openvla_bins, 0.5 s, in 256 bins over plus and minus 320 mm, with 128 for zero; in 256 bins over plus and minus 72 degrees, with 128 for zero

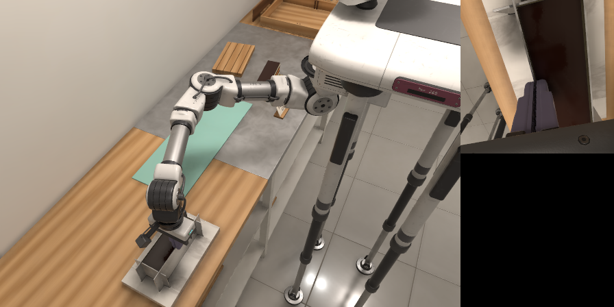R -142 242 969, 3 67 75, -88 -33 33, 2. Base. Camera 984, -2 -67 -74

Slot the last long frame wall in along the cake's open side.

128 125 125 128 128 128 36 128 128 128
